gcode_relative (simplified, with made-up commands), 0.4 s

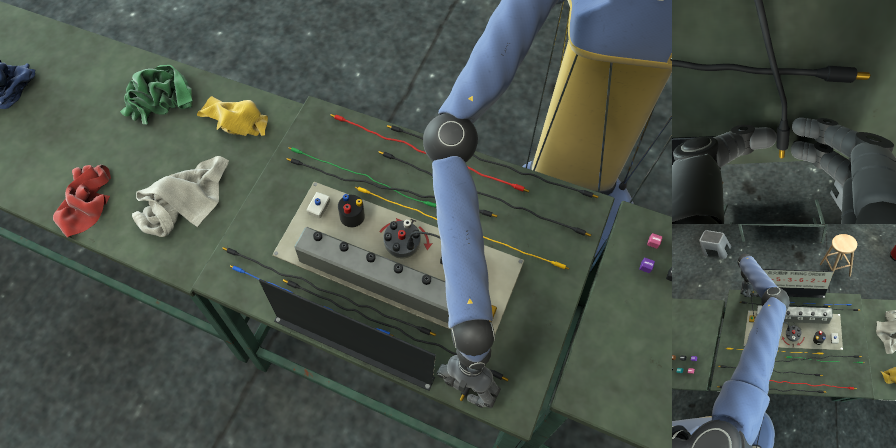R 987 -292 863, 8 3 -100, 28 96 5, 17, tips 0 -20 158, 15 19 160, -15 19 160. Base. Camera 1452 -347 2623, -43 -20 -88, -25 96 -9

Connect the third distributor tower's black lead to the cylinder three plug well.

G91 G1 X-0.4 Y-0.3 Z-0.8 A0.0 B0.0 C0.0 S7.7
M100 (thumb) 0.0 4.3 -0.4
M100 (index) 0.0 -5.2 -0.3
M100 (middle) 0.0 -4.3 0.2
